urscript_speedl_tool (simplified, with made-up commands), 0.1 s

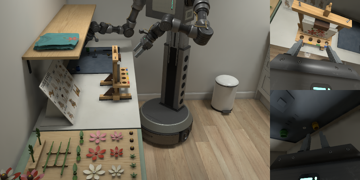R -452 837 2184, -55 84 3, -29 -15 -94, 30. L 12 655 1592, -67 74 -3, -9 -4 99, 82. Base. Camera 1734, 0 51 86, 100 -1 0

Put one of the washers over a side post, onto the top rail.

right: speedl(in_tool([-0.054, -0.059, 0.094, 0.42, 0.62, 0.75]), a=5)
right: rq_move(186)
left: speedl(in_tool([0.000, 0.000, 0.000, 0.00, 0.00, 0.00]), a=5)
left: rq_move(65)
set_base([0.000, 0.000, 0.00])
